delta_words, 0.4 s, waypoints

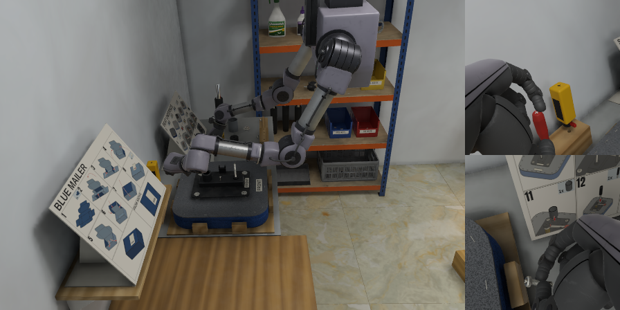R -177 1056 1727, 6 77 -63, -70 48 53, 0, tips 15 38 107, 21 51 109, 5 44 66, -12 41 59, -27 39 54. L -270 861 1315, -9 85 51, 85 34 -41, 19, tips 15 -23 108, 23 -70 110, 5 -44 74, -11 -40 66, -27 -37 59. Base. Camera 1143, -4 52 85, 100 7 0

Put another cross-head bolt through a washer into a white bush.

R left 57 up 40 near 72 tipnear 4 ccw 9 tipleft 7 open 1t502503499i500496498m500500500r500500500l500500500 L left 24 up 12 away 41 tipaway 5 cw 2 tipleft 4 open 1t500500500i500500500m500500499r500500500l500500500 B500500500
